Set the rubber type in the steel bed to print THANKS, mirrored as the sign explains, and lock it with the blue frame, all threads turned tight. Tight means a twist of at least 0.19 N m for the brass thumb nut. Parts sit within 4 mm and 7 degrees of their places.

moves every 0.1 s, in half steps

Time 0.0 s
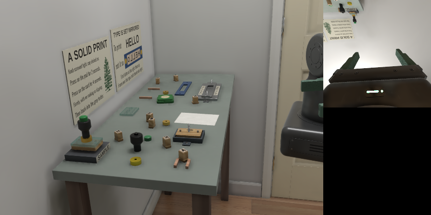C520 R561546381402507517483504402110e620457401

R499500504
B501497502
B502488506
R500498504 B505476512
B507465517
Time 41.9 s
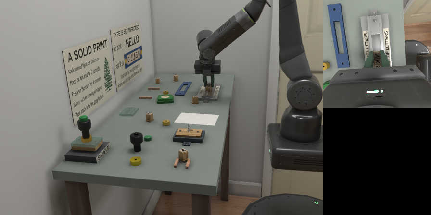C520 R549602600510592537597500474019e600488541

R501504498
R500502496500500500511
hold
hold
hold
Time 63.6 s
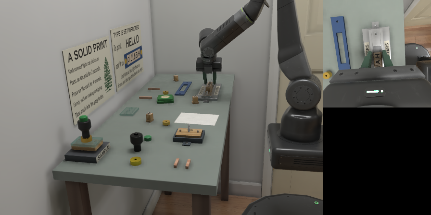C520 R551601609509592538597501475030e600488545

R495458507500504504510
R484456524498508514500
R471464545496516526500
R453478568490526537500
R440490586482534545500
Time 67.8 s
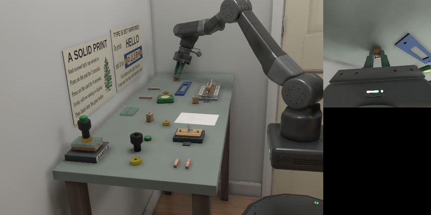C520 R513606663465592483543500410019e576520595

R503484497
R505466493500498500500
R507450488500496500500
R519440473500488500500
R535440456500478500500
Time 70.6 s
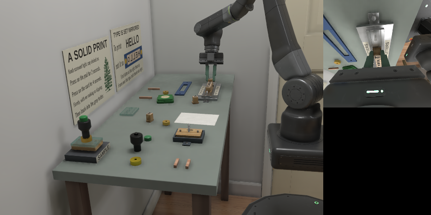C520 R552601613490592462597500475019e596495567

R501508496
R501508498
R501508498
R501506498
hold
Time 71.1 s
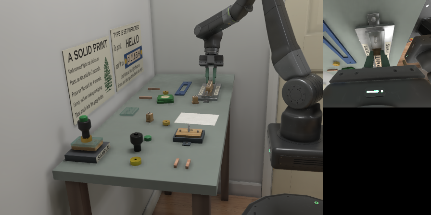C520 R552603613490592462597500475019e595495568

R501500498500500500511
hold
hold
hold
hold
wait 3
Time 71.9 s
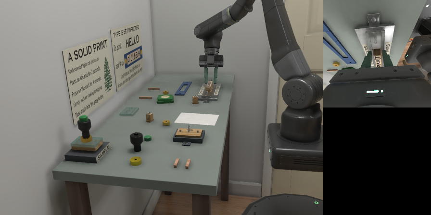C520 R552603613490592462597500475030e595495568

R501494498
R501486498
R499470497
R494458500504500500535
R477456504511500500500
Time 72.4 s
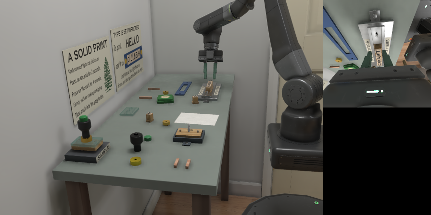C520 R551596613490593465597501475030e597494566

R456464508518502499500
R430480513527502496500
R409494517533500492500
R405510518534500490500
R411524518532500491500
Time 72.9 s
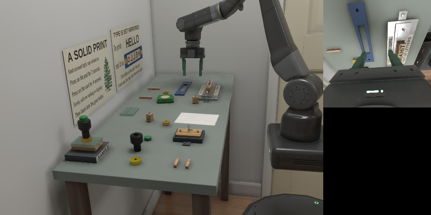C520 R531594617496599488597501474065e589495561

R432530514522500494500
R458532507513502494500
R483524504508502497500
R496512500
hold
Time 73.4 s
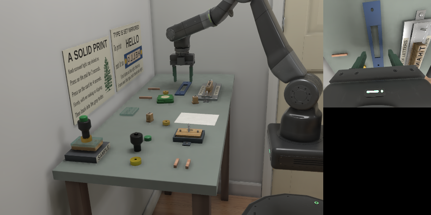C520 R520601619500600500597500474065e580500562

hold
hold
R500502500
R500508500
R498520499500498500500
R498530499
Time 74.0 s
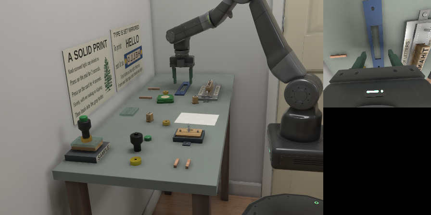C520 R520603620500600500597500474065e578500563

R498536499
R501532498
R501520498
R503510499
R503504499
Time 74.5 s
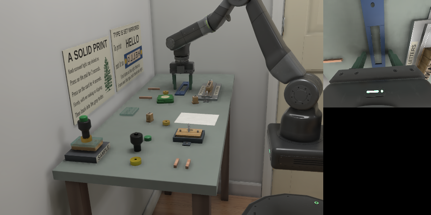C520 R520611620500600500597500475065e576503564

hold
hold
R501498498500500500475
hold
hold
hold
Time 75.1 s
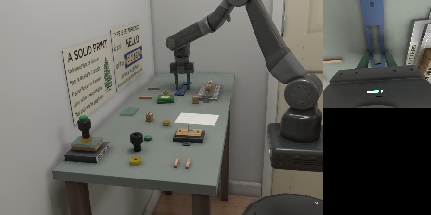C520 R520611620500600500597500475044e575503564

hold
hold
R500498500500500500495
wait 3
R503494499
R503486499
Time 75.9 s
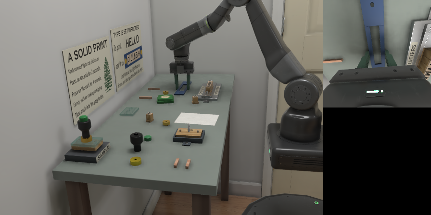C520 R520611620500600500597500475044e575503564

R503466497
R504446495
R513434488
R526434478
R545448462
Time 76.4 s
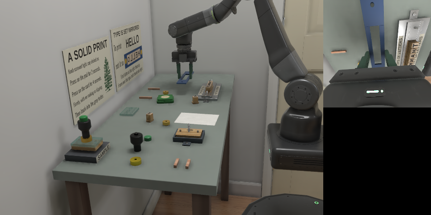C520 R524595616500600500597500475044e583497560

R561466449500502500500
R574482439
R578496434
R573508441
R561514451
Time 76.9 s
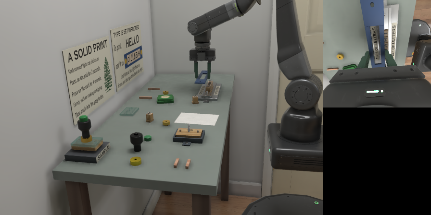C520 R543594601500600500597500474044e601488547

R541520467
R523522481
R510518491
R503510497
hold
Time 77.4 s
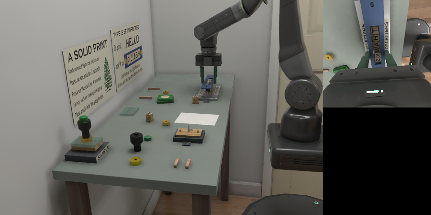C520 R548598597500600500597500474044e604487545

hold
hold
R501502498
R501506498500498500500
R501508498
R498506499500498500500
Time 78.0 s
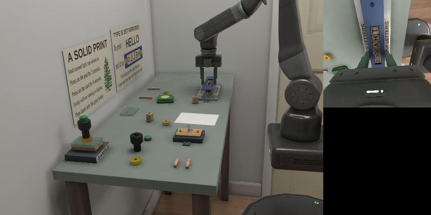C520 R548600597500600500597500475044e603488546

hold
R503500499
R505498498
hold
R500498500
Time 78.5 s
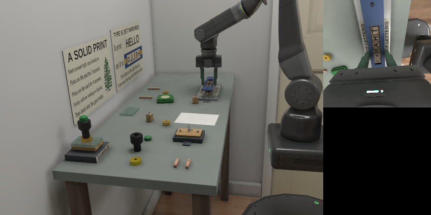C520 R548600597500600500597500475044e603488546

R498500499
hold
R501500498
R503502499
R501506498
R500508500
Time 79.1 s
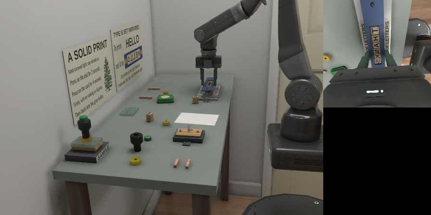C520 R548601597500600500597500475044e602488546

R500510500
R501512498
R501510498
R501510498
R500510500
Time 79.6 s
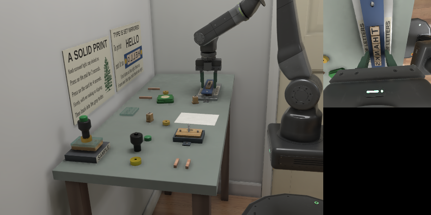C520 R548604597500600500597500475044e601488547

R500510500
R501506498
R501504498500500500513
hold
hold
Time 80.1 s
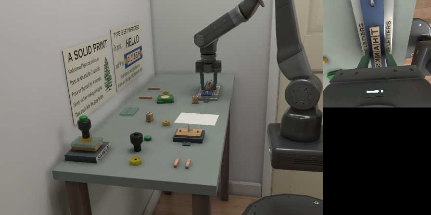C520 R548606597500600500597500475044e600489548

hold
hold
hold
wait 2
R502494501
R500486500
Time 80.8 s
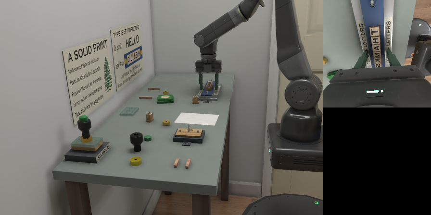C520 R548605597500600500597500475057e600489547

R501468498501498503500
R499454493500496504500
R491448479501486507500
R480452464504474510491
R466468441507456514500
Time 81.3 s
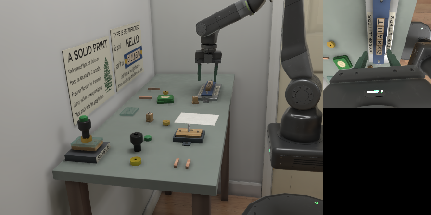C520 R544593591493600502599507491057e608486541

R453486419510440517500
R444494404513430516500
R440498398516424515500
R439500396516422513500
R439500394519422507500
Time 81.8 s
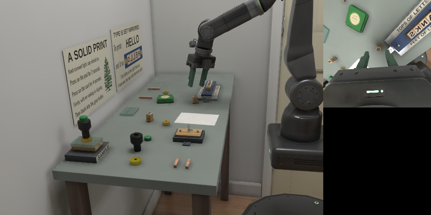C520 R530592567478597505584516551048e614485534

R439500396519424501500
R439502396517424496500
R437500395514422491500
R439500396512422486500
R439502396509424482500
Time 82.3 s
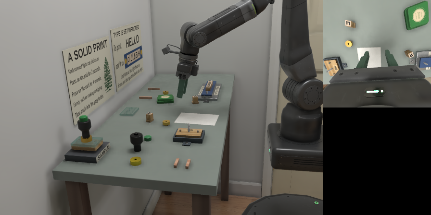C520 R512592535482598504520499598048e603487529

R438506397508424480500
R443516406504430480500
R452528420499440480500
R469532444498456484500
R482532465498472488500
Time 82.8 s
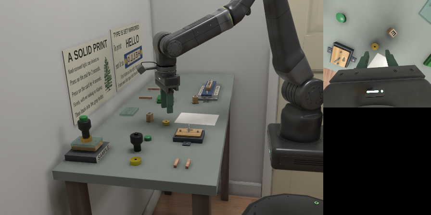C520 R499599513498600501465498594048e582494519

R491522484498486495500
R497512497
R502502501498500499500
hold
hold
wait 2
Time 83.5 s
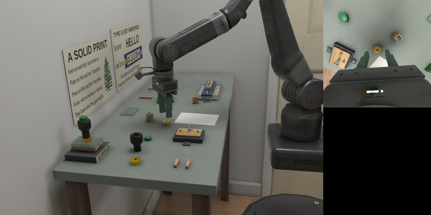C520 R498601512500600500461500592048e578497518

R503498503
hold
R503498503
hold
hold
hold
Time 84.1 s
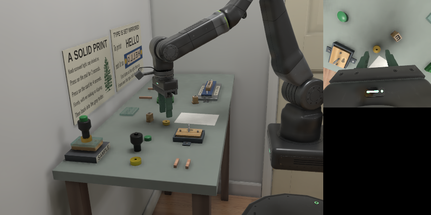C520 R498601512500600500461500592048e578496518

R502502501
R502508501
R502518501
R501526498
R503532499
